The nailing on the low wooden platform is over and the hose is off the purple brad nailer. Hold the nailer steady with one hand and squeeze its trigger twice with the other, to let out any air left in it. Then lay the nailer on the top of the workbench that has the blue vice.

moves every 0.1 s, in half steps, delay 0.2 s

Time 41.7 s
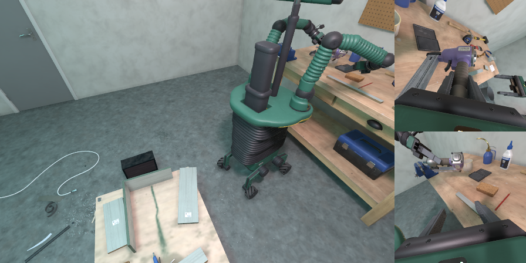C543 R753656558509557582599500489079e669594515 L748651630564556447480446418035e637604626

B513481534
B509486524
B505492513
hold
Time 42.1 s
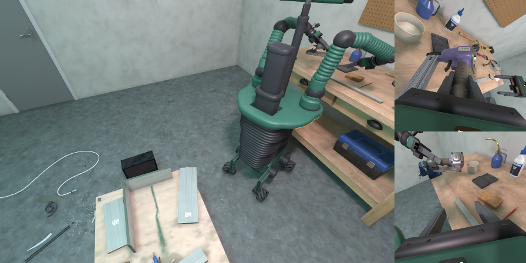C543 R762656570499557582600500501079e686594517 L748651641570556455490446417035e639604622

hold
hold
hold
hold
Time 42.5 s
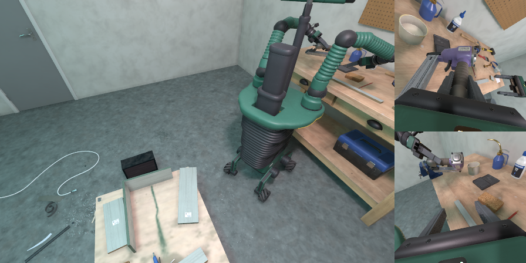C543 R763656572498557582600499502079e689594518 L748651642570556456491445417035e640604622

hold
hold
hold
hold
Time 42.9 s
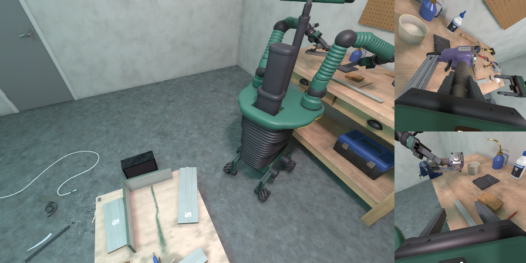C543 R763656572498557582600500502079e689594518 L748651642570556456491445417035e640604622

L496510504505500491500
L497528509512498487500
L498542514518496484500
L498546517522496482500
L499556518523496481500
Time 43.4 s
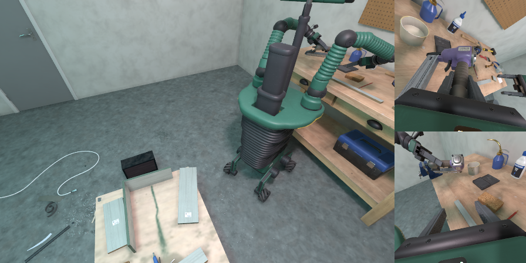C543 R763656572498557582600500502079e689594518 L749655643573555459490449415035e639604622

L499562518526496481500
L498562517528498482500
L496556510528498485500
L496550502531498488500
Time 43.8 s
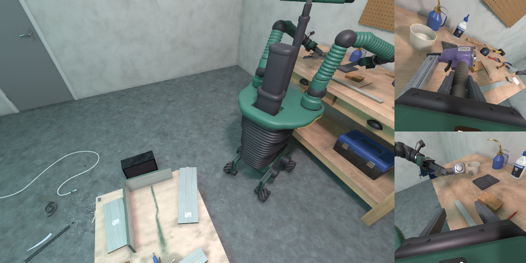C543 R763656572498557582600500502079e689594518 L750667646580552468488463408035e638603622

L497544494532498492500
L497536489532500495500
L495530487531500496500
L495526487530500495500
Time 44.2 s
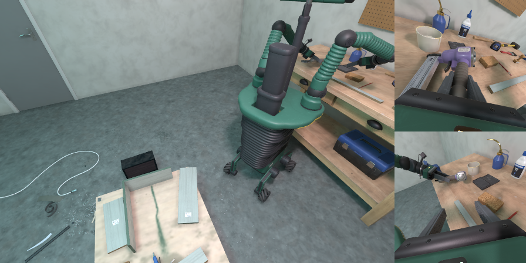C543 R763656572498557582600500502079e689594518 L750682648585551483488487402035e637604623

L497522489527500495500
L497516489521502495500
L497512492517502497500
L497510494513502498500
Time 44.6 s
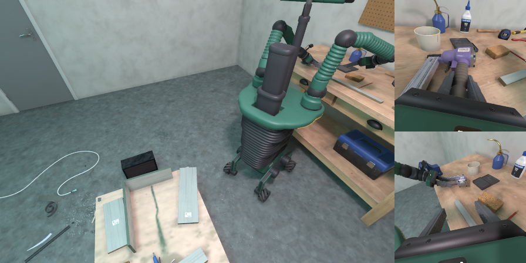C543 R763656572498557582600500502079e689594518 L750690646585552495489508401035e638604622

L497508494507502501500
L496506496503502503500
hold
hold
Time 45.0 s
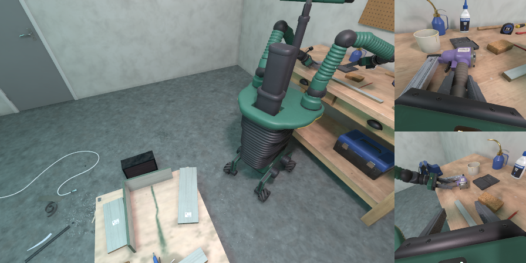C543 R763656572498557582600499502079e689593518 L750692646587550500490518402035e640604622

L497502494
hold
L497494500501500496500
hold
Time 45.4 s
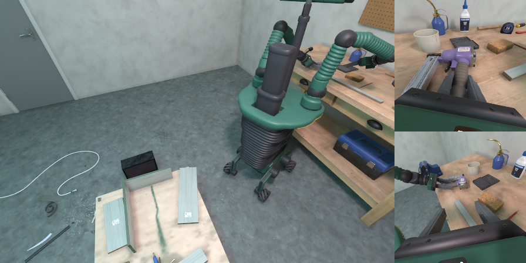C543 R763656572498557582600499502079e689594518 L750693646587550500490519402035e640604622

L497492500
hold
L496494499501500496500
hold
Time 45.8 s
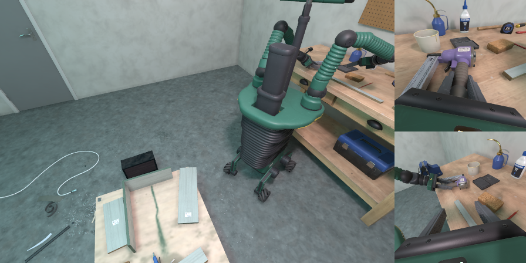C543 R763656572498557582600500502079e689594518 L750693646587549501490519402035e640604621

hold
hold
L497492500500500497515
L499498499499500504500
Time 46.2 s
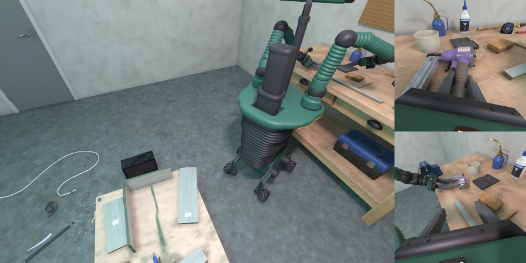C543 R763656572498557582600500502079e689594518 L750693646587549501490520403035e640604621

L498500496497502509500
L498502496499502507500
L499500499500500503500
hold
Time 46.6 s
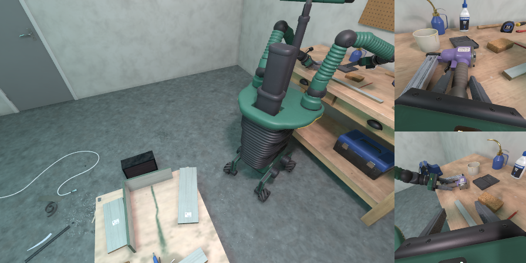C543 R763656571498557582600499502079e689594518 L750693645586551500489519402050e640604621

hold
L497496500
L499494501500500500506
L492484500
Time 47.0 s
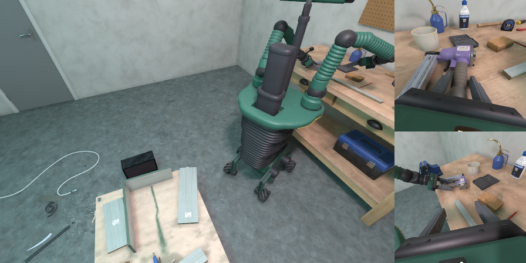C543 R763656572498557582600499502079e689594518 L750693645585553500488519402050e640604621

L479472499
L465454497
L455438499
L452424499
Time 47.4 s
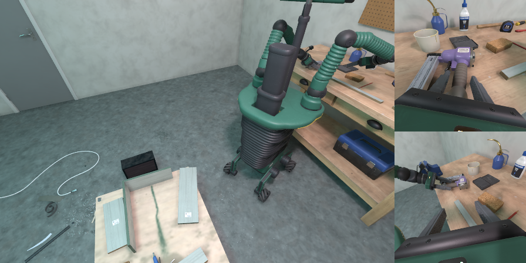C543 R763656572498557582600500502079e689594518 L747690645585553500489519402056e637602620

L455416499
L460414499
L463416498
L467424500
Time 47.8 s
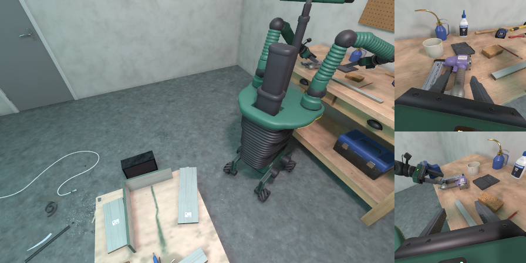C543 R763656572498557582600500502079e689594518 L738674645585553500489519402056e627596608

L473438500
L483460501
L492480500
L497494500
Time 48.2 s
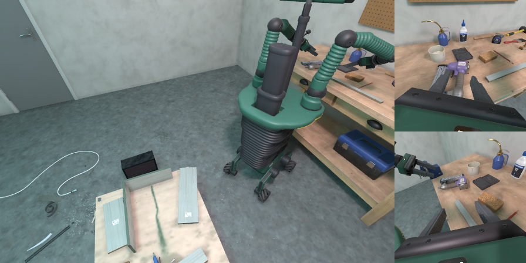C543 R763656571498557582600499502079e689594518 L732660645585553500489519402056e621594597

hold
hold
hold
hold
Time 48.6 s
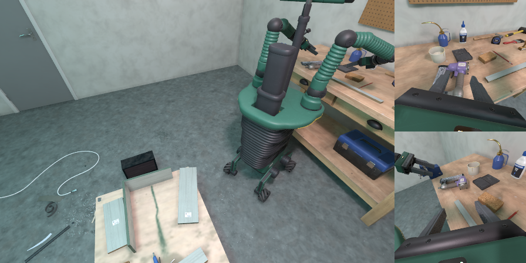C543 R763656572498557582600499502079e689594518 L732659645585553500488519402056e620593596

hold
hold
hold
hold
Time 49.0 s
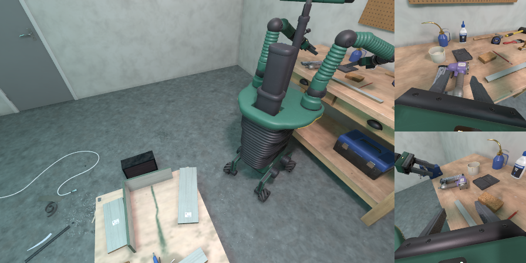C543 R763656572498557582600499502079e689594518 L732659645585553500488519402056e620593596

done
